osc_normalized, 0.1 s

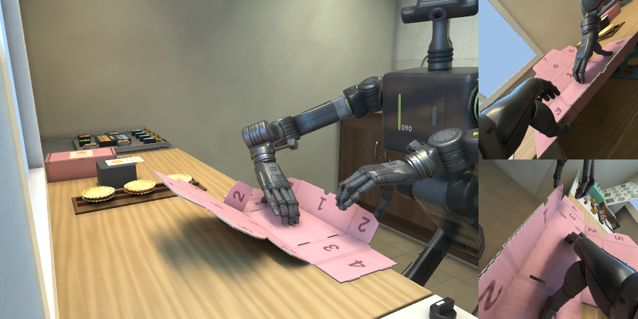R 531 -61 837, 7 1 -100, 9 100 2, 96, tips 15 -37 106, 21 130 107, 4 131 108, -12 131 104, -31 124 84. L 457 144 906, 38 -20 -90, -80 42 -43, 68, tips 15 -5 124, 21 -88 125, 4 -88 125, -12 -89 122, -27 -91 109. Base. Camera 1045 719 1223, -45 -86 -24, -88 47 -3

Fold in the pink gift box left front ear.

[0.000, 0.000, 0.000, 0.000, 0.000, 0.000, -1.00, 0.000, 0.000, 0.000, 0.000, 0.000, 0.000, 0.000, 0.000, 0.000, 0.000, 0.000, 0.000, 0.000, 0.000, 0.000, 0.079, 0.012, 0.010, 0.030, 0.067, 0.070, -0.42, 0.000, 0.000, 0.000, 0.000, 0.000, 0.000, 0.000, 0.000, 0.000, 0.000, 0.000, 0.000, 0.000, 0.000, 0.000, 0.000, 0.000, 0.000]
